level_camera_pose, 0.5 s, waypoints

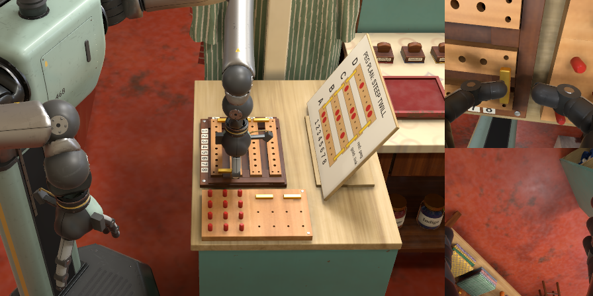R -255 1017 813, 0 100 0, 44 0 90, 126, tips 0 -75 145, 23 74 147, 0 74 147, -23 74 147. L 47 1257 1301, -1 100 7, 3 7 -100, 21, tips 0 20 129, 23 -100 132, 0 -18 131, -23 -99 132. Base. Camera 1300, 1 67 74, 100 -1 0
R436754453500600500544500590126t500500500i500500500m500500500r500500500 L512814575499600507503507400021t500500500i500500500m500500500r500500500 B500500500

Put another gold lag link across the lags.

R436755453 L530816559500600508502508400021i500497497r500497497
